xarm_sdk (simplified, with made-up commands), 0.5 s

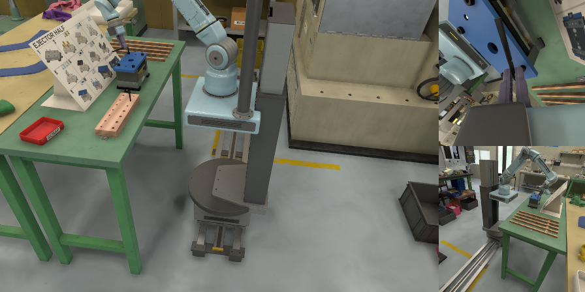R 535 -88 978, -38 21 -90, 79 -42 -44, 6. Base. Camera -92 1323 1597, 8 -77 -63, -99 -14 4
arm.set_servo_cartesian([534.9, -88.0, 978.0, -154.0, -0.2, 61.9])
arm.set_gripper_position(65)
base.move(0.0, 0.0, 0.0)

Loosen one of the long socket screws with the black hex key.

arm.set_servo_cartesian([531.8, -86.2, 973.2, -154.1, 0.9, 73.4])
arm.set_gripper_position(1)
base.move(0.0, -0.2, 0.0)
